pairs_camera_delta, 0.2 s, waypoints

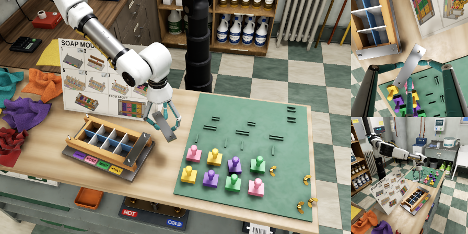R -39 27 1032, 7 64 76, 90 -37 23, 49, tips 0 -25 201, 29 17 200, -29 17 199. Base. Camera 914, -6 -64 -76

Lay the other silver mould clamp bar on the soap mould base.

position x=-83 y=-5 z=+9 rotation rx=+0.9 ry=+8.3 rz=+9.9 grip=-15 thumb thumb_x=+0 thumb_y=+15 thumb_z=-4 index index_x=-2 index_y=-11 index_z=-1 middle middle_x=+2 middle_y=-11 middle_z=-1 | base forward=+0 left=+0 turn_left=+0.0
